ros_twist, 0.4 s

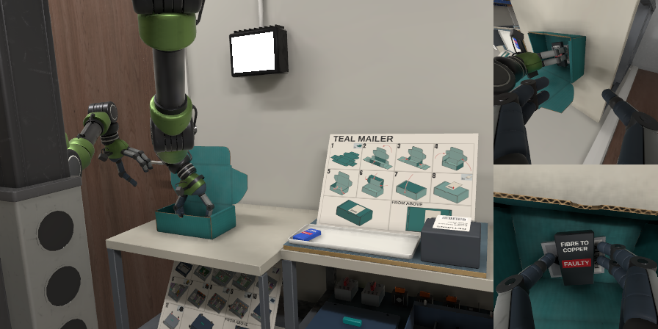R 528 107 32, 0 0 -100, -19 98 0, 63, tips 0 -40 145, 12 40 147, -12 40 147. L 512 314 176, 23 -60 -76, 10 80 -60, 79, tips 0 49 145, 12 -47 147, -12 -48 147. Base. Camera -515 -710 418, 85 50 -16, 50 -87 -6

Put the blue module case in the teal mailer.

right_twist: {linear: {x: -0.002, y: 0.001, z: 0.040}, angular: {x: 0.00, y: -0.03, z: 0.04}}
right_gripper: {position: 0.066}
right_thumb: {thumb_x: 0.000, thumb_y: 0.000, thumb_z: 0.000}
right_index: {index_x: 0.000, index_y: 0.000, index_z: 0.000}
right_middle: {middle_x: 0.000, middle_y: 0.000, middle_z: 0.000}
left_twist: {linear: {x: 0.000, y: 0.000, z: 0.000}, angular: {x: 0.00, y: 0.00, z: 0.00}}
left_gripper: {position: 0.080}
left_thumb: {thumb_x: 0.000, thumb_y: 0.000, thumb_z: 0.000}
left_index: {index_x: 0.000, index_y: 0.000, index_z: 0.000}
left_middle: {middle_x: 0.000, middle_y: 0.000, middle_z: 0.000}
cmd_vel: {linear: {x: 0.000, y: 0.000}, angular: {z: 0.000}}
